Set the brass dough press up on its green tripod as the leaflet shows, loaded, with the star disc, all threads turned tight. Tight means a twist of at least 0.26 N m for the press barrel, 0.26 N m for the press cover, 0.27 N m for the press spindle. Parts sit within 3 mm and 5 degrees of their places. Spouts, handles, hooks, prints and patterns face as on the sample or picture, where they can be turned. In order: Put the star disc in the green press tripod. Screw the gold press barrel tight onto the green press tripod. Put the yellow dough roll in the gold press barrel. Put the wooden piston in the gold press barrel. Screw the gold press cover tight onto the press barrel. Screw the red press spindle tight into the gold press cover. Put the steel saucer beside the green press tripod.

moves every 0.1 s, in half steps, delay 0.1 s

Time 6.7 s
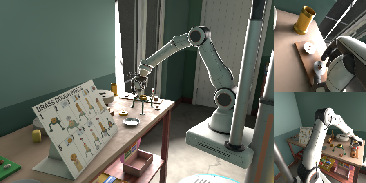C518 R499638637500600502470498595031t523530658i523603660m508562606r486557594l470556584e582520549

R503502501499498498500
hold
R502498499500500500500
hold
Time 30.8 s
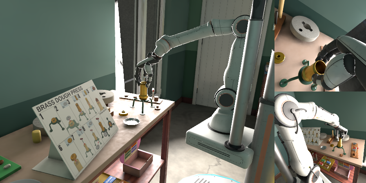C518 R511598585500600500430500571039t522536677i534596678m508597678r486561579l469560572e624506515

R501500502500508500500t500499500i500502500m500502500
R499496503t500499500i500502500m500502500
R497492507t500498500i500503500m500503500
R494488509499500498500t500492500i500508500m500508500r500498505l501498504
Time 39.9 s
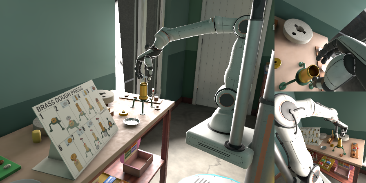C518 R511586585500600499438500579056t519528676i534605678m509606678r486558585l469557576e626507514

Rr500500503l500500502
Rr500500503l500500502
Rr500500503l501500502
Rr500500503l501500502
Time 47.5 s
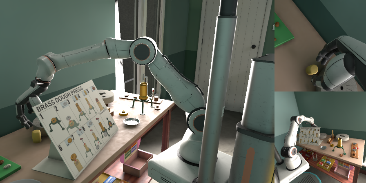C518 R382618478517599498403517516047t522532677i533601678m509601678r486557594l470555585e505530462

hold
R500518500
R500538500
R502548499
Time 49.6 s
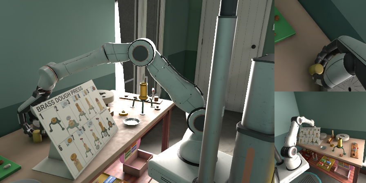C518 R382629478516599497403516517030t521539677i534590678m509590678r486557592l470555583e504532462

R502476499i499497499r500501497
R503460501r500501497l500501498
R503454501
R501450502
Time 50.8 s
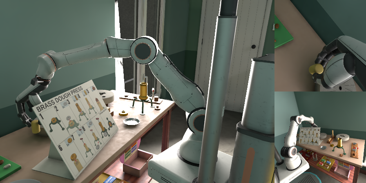C518 R382616478516599497403516517028t521540676i533590678m509590677r486559585l470558577e506529462

R557450534500514500500r500500499l500500499
R562452564500516500500
R560462585499516498500
R555470596499514498500
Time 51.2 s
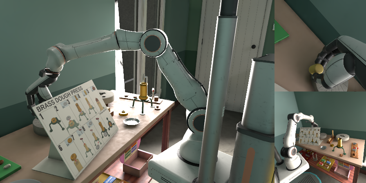C518 R393607485515599496405516526028t521540676i533590678m509590677r486559584l469558576e516522462

R548478600501512497500
R548480603501512497500
R548480600502514499500
R552482598502514499500
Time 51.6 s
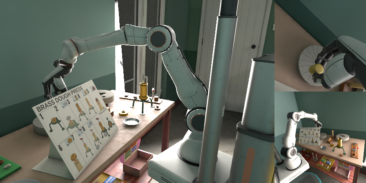C518 R403602506515599494408516535028t521540676i533590678m509590677r486559584l469558576e522519467

R559482595502514499500
R564482592502514499500
R571480587502516499500
R576480577502518499500
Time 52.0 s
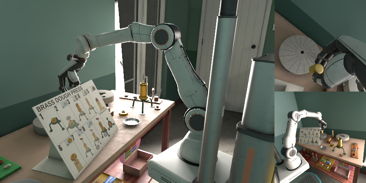C518 R415599526514599492412516545028t521541676i533590678m509590677r486559584l469558576e528517472

R586474567502520499500
R594470557502520499500
R598468545501520497500
R601468538501520497500
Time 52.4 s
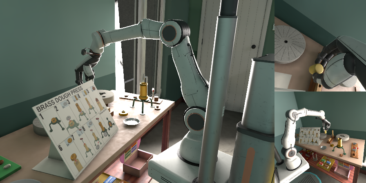C518 R433594541513599490419516557028t521541676i533590678m509590677r486559584l469558576e537513472

R603466534501520497500
R604464533501520497500
R601464535501520497500
R599466539501520497500
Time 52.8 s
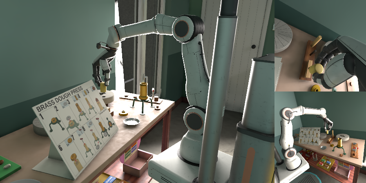C518 R457586550511599488431516570028t521541676i533590678m509589677r486559584l469558576e551508465

R596468549501520497500
R593470555501518497500
R590474562501516497500
R586476567501516497500
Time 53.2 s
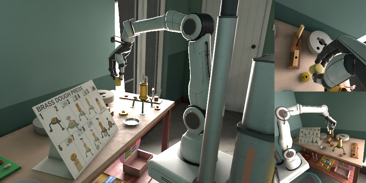C518 R475580560509599487440516579028t521541676i533590678m509589677r486559584l469558576e556508463

R583482572501518497500
R582486575501518497500
R586496570501518497500
R589502563501518497500
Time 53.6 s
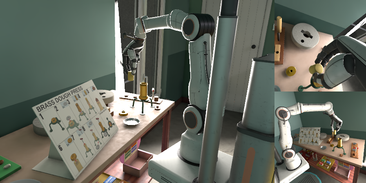C518 R493576575508599485451517586028t521541676i533590678m509589677r486559584l469558576e557508467

R581508542501516497500
R568512522502514499500
R538508506503508498500
R514502500
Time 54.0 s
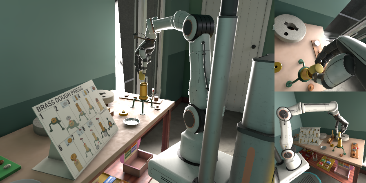C518 R509578585506599484462517591028t521541676i533590678m509589677r486559584l469558576e558508470

hold
hold
hold
hold
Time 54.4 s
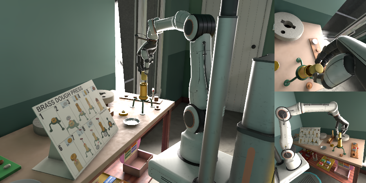C518 R511579585507599485463517591028t521541676i533590678m509589677r486559584l469558576e559508469

R498498497
hold
hold
hold
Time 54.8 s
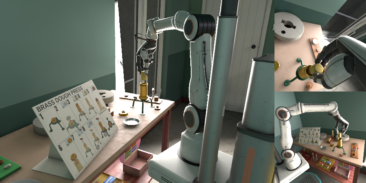C518 R511578585507599485463517591028t521541676i533590678m509589677r486559584l469558576e559508469

R501512497
R501524497
R502530499
R502526499
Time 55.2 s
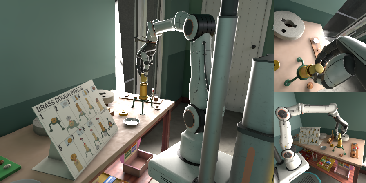C518 R511582585507599485463517591028t521541676i533590678m509589677r486559584l469558576e559508469

R502526499
R501526497
R501526497
R501524497
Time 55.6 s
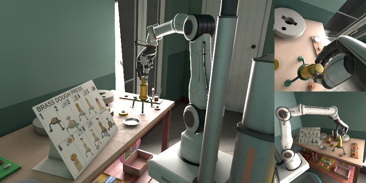C518 R511588585507599485463517591028t521541676i533590678m509589677r486559584l469558576e559508469

R502512499
R502504499
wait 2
R502500499
R502502499
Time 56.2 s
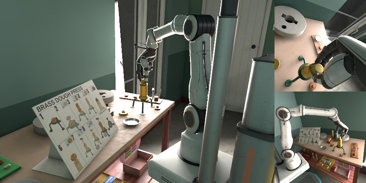C518 R511591585507599485463517591028t521541676i533590678m509589677r486559584l469558576e558508470

R500504500
R500506500t502505499i500497499m499499500
R501506497
R501498497
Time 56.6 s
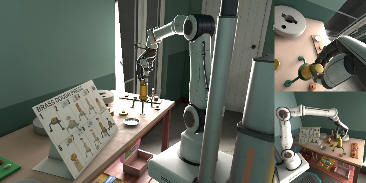C518 R511592585507599485463516591027t521540676i533589678m509589677r486559584l469558576e558508470

hold
hold
hold
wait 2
Rt500502500i500498500
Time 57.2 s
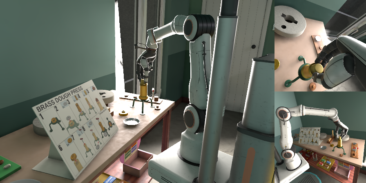C518 R511591585507599485463517591027t522541676i534590678m508589678r486559584l469558576e558508470

R502498499500498500500t500501500i500499500
R502498499500496500500t500499500i500501500m500501500
R501496497500496500500t500499500i500502500m500502500
R501484497t500498500i500503500m500503500
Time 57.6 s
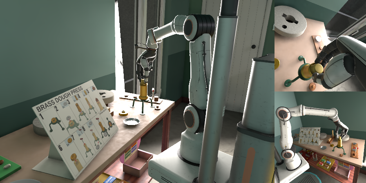C518 R511591585508599485461517591029t522539677i534590678m508590678r486559584l469558576e558508470

R502470499t500497500i500503500m500504500
R500460500t500495500i500506500m500507500r500499503l500499502
R501464497t500497500r500499506
R501478497r500499506l500499502
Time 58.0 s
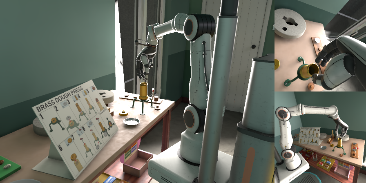C518 R511585585508599485461516591038t522536677i534596678m508596678r486558585l469557577e559508469

R502492499r500499506l500500502
Rr500500503l501500502
Rr500500503l501500502
R504498499t500503500i500497500m500498500r500500502l501499505
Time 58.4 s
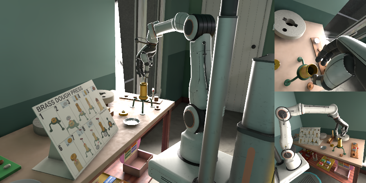C518 R511583585508599485461517591041t521535677i534598678m508598678r486557592l469557580e559508469

R518498505501508502500t500505500i500494500m500496500
R536498510503518501500
R553506515506526501500t500504500i500495500m501496500
R563516515507532500500t500501500i499498500m500499500
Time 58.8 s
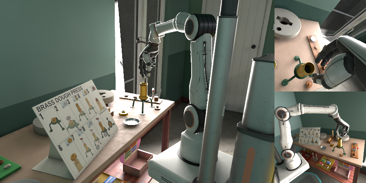C518 R516584587506599486469515594032t522540677i534592678m508594678r486557594l470556584e559508468

R562534509507534500500t500509498i499494499m500496499r500500497l501500498
R553550500507534500500t500501500i500499500m500499500r499500500l501500500
R541566489509534499500t500507498i500496499m500496499r500500498l500500499
R533576480508534497500t500497501i500503500m500500501r500500501l500500502
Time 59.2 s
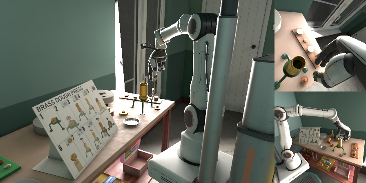C518 R528592589502599490494510599024t522544676i533588678m509591677r486557593l470556583e561507465

R526582475508534497500i500502500r500500501
R524584474509534499500m500501501
R525584476509534499500
R527580479506534498500
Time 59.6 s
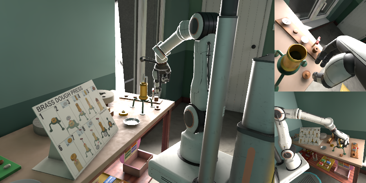C518 R534610584500600495519505598026t522543676i533590678m509591678r486557594l470556585e562507461

R522570485506528498500
R514554488506522498500
R507530493
hold
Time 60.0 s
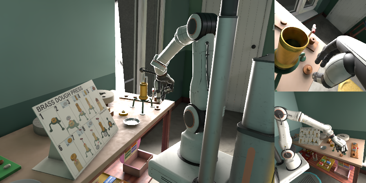C518 R538623581500600500538500592027t522542676i533590678m509591678r486557594l470556585e560507464

hold
hold
R490512507
R484524516500502500500
R484532516
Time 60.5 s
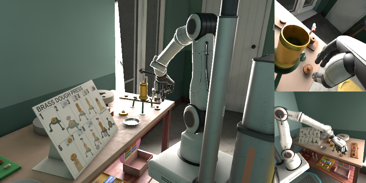C518 R538624582500600500538500593027t522542676i533590678m509591678r486557594l470556585e560508466

R491532511
R498532504
R500530500
R501518497
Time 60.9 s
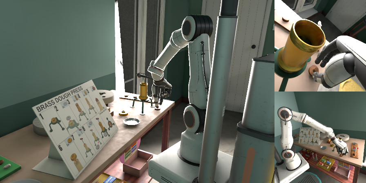C518 R535632585500600499539500592027t522542676i533590678m509591678r486557594l470556585e557509472

hold
R500498500
hold
Rt500503500i500498500m500497500
